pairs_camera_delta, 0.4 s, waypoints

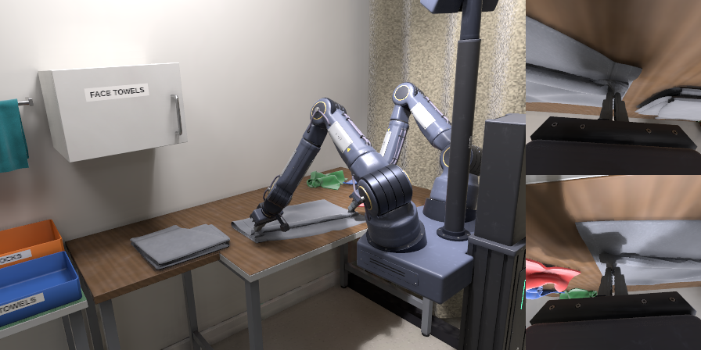R 370 135 1669, -34 58 74, -82 20 -54, 4. L -18 200 1531, -34 58 74, -82 20 -54, 3. Base. Camera 665, -6 -96 -28

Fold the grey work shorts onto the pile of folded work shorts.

R: position x=+4 y=+3 z=-1 rotation rx=+0.0 ry=+0.0 rz=-0.1 grip=-1 | L: position x=+8 y=+5 z=-10 rotation rx=+0.5 ry=-0.1 rz=+0.0 grip=+1 | base forward=+0 left=+0 turn_left=+0.0
